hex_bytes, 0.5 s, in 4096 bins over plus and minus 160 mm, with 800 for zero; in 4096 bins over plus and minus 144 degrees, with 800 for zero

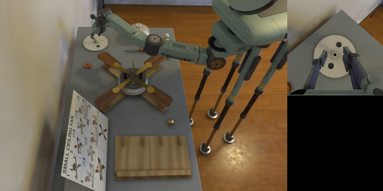R -270 1182 1416, -36 88 31, 66 0 75, 45. Base. Camera 2042, 4 79 61, 100 -5 0

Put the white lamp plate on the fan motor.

7A97F58AF8008008009F2800800800
